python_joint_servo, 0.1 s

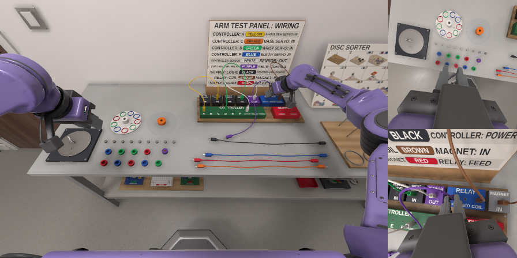R joints 103 37 49 49 -38 -47 -3, 752 -376 83, 54 14 -83, 25 -97 0, 11. L joints 169 76 35 132 -50 -100 80, 421 290 244, 37 0 -93, 0 -100 0, 21. Torso joints 686. Head 0 52. Camera 125 0 595, 62 0 -78, 0 -100 0
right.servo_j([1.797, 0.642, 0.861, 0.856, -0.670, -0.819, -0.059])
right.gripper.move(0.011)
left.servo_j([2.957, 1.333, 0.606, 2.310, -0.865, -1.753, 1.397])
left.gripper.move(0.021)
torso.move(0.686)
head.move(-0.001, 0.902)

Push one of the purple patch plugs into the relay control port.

right.servo_j([1.792, 0.640, 0.863, 0.852, -0.668, -0.819, -0.062])
right.gripper.move(0.000)
